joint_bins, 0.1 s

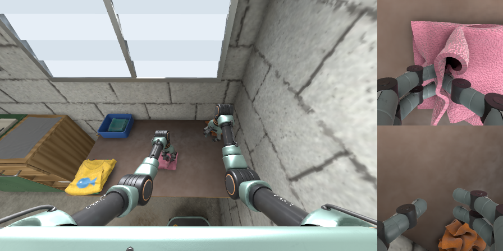R joints 30 -9 74 0 -101 -40, 578 -136 207, 4 14 -99, 71 69 12, 30, tips 0 -24 145, 12 23 146, -12 23 146. L joints 26 -9 50 -3 -82 -91, 514 126 45, -10 -9 -99, 10 99 -10, 0, tips 0 8 142, 12 -8 144, -12 -7 144. Torso joints 941. Base. Head 0 50. Camera 132 0 858, 64 0 -77, 0 -100 0

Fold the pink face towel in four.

128 128 128 128 128 128 61 128 128 128 128 128 128 128 128 128 128 128 128 128 128 128 0 128 128 128 128 128 128 128 128 128 128 128 128 128 128 128
